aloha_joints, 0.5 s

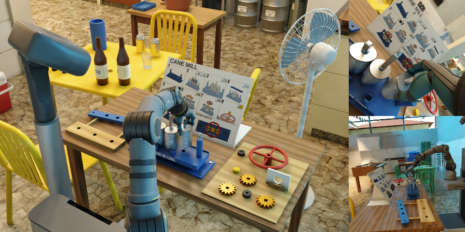R joints -42 27 -23 85 -9 38 29, 570 194 148, 0 -4 -100, 100 0 0, 47, tips 13 9 105, 17 69 105, 4 69 106. Torso joints 473. Base. Camera -520 -462 985, 72 46 -52, 54 -84 0
[-0.740, 0.465, -0.407, 1.476, -0.164, 0.658, 0.513, 0.58, 0.013, 0.009, 0.105, 0.017, 0.069, 0.105, 0.004, 0.069, 0.106, 0.473, 0.000, 0.000, 0.000]

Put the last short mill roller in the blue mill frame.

[-0.743, 0.469, -0.409, 1.489, -0.167, 0.641, 0.520, 0.39, 0.016, 0.047, 0.094, 0.017, 0.044, 0.099, 0.004, 0.054, 0.101, 0.474, 0.000, 0.000, 0.000]
